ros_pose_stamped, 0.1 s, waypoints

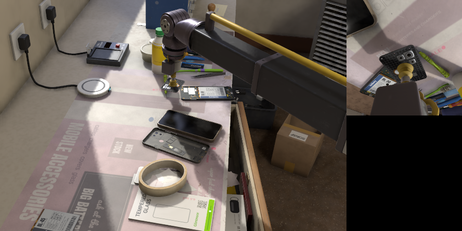R 937 18 51, 0 0 -100, 94 35 0, 0. Camera 70 709 733, 63 -51 -58, -61 -79 3
pose: {position: {x: 0.9374, y: 0.0177, z: 0.0512}, orientation: {x: 0.569, y: 0.822, z: 0.002, w: 0.000}}
gripper: {position: 0.0000}

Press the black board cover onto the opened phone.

pose: {position: {x: 0.9356, y: 0.0044, z: 0.0491}, orientation: {x: 0.522, y: 0.853, z: 0.002, w: 0.000}}
